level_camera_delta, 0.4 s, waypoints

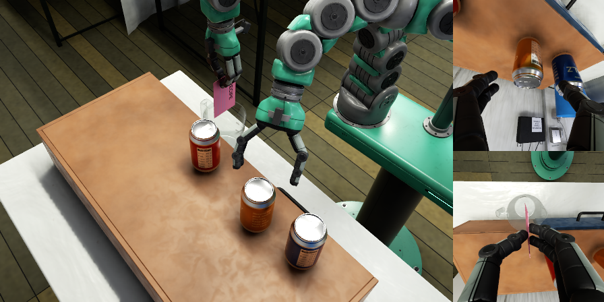R -6 696 783, 4 100 -5, 68 -6 -73, 0, tips 0 -9 145, 12 7 146, -12 6 146. L 80 672 488, -21 82 -53, 93 0 -37, 100, tips 0 59 146, 12 -58 147, -12 -58 147. Camera 973, 0 78 62, 100 0 0

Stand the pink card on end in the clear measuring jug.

R504589500495500495500t500506497i500494497m500495498 L500500500500500500501t500500500i500500500m500500500
